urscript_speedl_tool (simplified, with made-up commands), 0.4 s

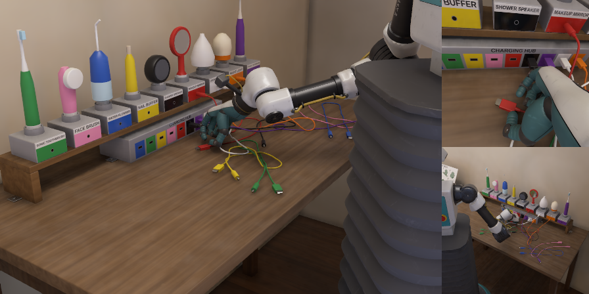R -42 521 1306, -40 89 -22, -47 1 88, 15, tips 17 26 106, 17 68 108, 6 44 74, -10 40 66, -21 39 59. Base. Camera 533, 0 38 93, 100 1 0

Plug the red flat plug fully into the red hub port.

speedl(in_tool([-0.010, 0.000, 0.032, 0.00, 0.00, 0.00]), a=5)
rq_move(214)
set_thumb([0.000, 0.000, 0.000])
set_index([0.000, 0.000, 0.000])
set_middle([0.000, 0.000, 0.000])
set_ring([0.000, 0.000, 0.000])
set_little([0.000, 0.000, 0.000])
set_base([0.000, 0.000, 0.000])
